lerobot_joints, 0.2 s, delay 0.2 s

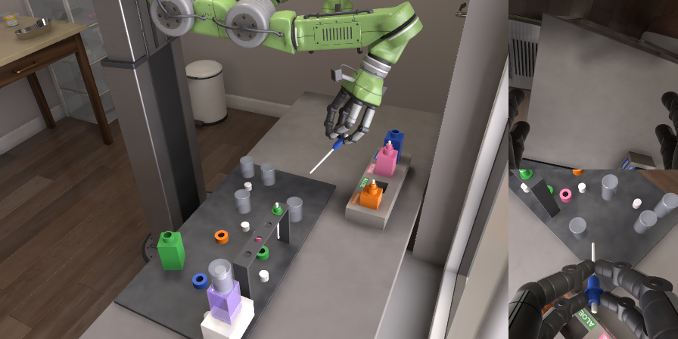R joints -3 21 49 26 85 165 -27, 530 -249 935, -36 -31 -88, -62 78 -2, 0, tips 19 -5 146, 18 8 146, -18 14 147, -18 -12 147. L joints 13 -33 78 69 128 151 -61, 428 233 944, 3 -17 -99, 99 17 0, 126, tips 18 74 147, 18 -74 147, -18 -74 147, -18 74 147. Torso joints 751. Base. Camera 662 -1070 1453, -31 74 -59, 94 34 -6
{"right_j1.pos": -2.8, "right_j2.pos": 21.5, "right_j3.pos": 49.1, "right_j4.pos": 26.1, "right_j5.pos": 85.2, "right_j6.pos": 165.0, "right_j7.pos": -26.7, "right_grip.pos": 0, "right_thumb_x.pos": 18.7, "right_thumb_y.pos": -4.8, "right_thumb_z.pos": 146.2, "right_index_x.pos": 18.4, "right_index_y.pos": 7.8, "right_index_z.pos": 146.3, "right_middle_x.pos": -18.4, "right_middle_y.pos": 13.8, "right_middle_z.pos": 146.6, "right_ring_x.pos": -18.4, "right_ring_y.pos": -12.4, "right_ring_z.pos": 146.5, "left_j1.pos": 13.0, "left_j2.pos": -32.9, "left_j3.pos": 77.7, "left_j4.pos": 69.3, "left_j5.pos": 128.0, "left_j6.pos": 151.2, "left_j7.pos": -61.5, "left_grip.pos": 100, "left_thumb_x.pos": 18.4, "left_thumb_y.pos": 74.0, "left_thumb_z.pos": 146.6, "left_index_x.pos": 18.4, "left_index_y.pos": -74.1, "left_index_z.pos": 146.5, "left_middle_x.pos": -18.4, "left_middle_y.pos": -74.1, "left_middle_z.pos": 146.5, "left_ring_x.pos": -18.4, "left_ring_y.pos": 74.1, "left_ring_z.pos": 146.5, "t1.pos": 750.8, "forward.pos": 0.0, "left.pos": 0.0, "turn_left.pos": 0.0}

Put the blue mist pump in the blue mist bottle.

{"right_j1.pos": -3.5, "right_j2.pos": 19.2, "right_j3.pos": 33.6, "right_j4.pos": 68.9, "right_j5.pos": 110.8, "right_j6.pos": 159.8, "right_j7.pos": 1.0, "right_grip.pos": 0, "right_thumb_x.pos": 18.8, "right_thumb_y.pos": -1.3, "right_thumb_z.pos": 144.6, "right_index_x.pos": 18.4, "right_index_y.pos": 3.8, "right_index_z.pos": 144.3, "right_middle_x.pos": -18.4, "right_middle_y.pos": 8.2, "right_middle_z.pos": 144.8, "right_ring_x.pos": -18.4, "right_ring_y.pos": -6.9, "right_ring_z.pos": 144.7, "left_j1.pos": 13.0, "left_j2.pos": -32.8, "left_j3.pos": 77.6, "left_j4.pos": 69.3, "left_j5.pos": 128.0, "left_j6.pos": 151.2, "left_j7.pos": -61.4, "left_grip.pos": 100, "left_thumb_x.pos": 18.4, "left_thumb_y.pos": 74.0, "left_thumb_z.pos": 146.6, "left_index_x.pos": 18.4, "left_index_y.pos": -74.1, "left_index_z.pos": 146.5, "left_middle_x.pos": -18.4, "left_middle_y.pos": -74.1, "left_middle_z.pos": 146.5, "left_ring_x.pos": -18.4, "left_ring_y.pos": 74.1, "left_ring_z.pos": 146.5, "t1.pos": 750.8, "forward.pos": 0.1, "left.pos": 0.0, "turn_left.pos": 0.0}
